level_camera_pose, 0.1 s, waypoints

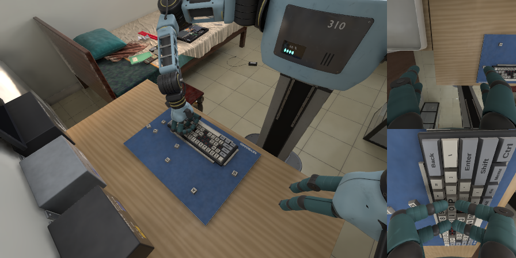R -69 573 439, 19 97 -18, 69 0 72, 9, tips 19 -13 109, 19 13 109, -19 8 108, -19 -8 108. L 183 310 46, 0 100 0, -73 0 68, 112, tips 19 66 131, 19 -66 131, -19 -66 131, -19 66 131. Base. Camera 606, -7 79 61, 100 9 0
R483643360519597482569500572009t500500500i500500500m500500500r500500500 L546577262500600500427500568112t500500500i500500500m500500500r500500500 B500500500

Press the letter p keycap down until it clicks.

R483643360518597482569501573009m500503500r500497500 L545578262500600500427500568112
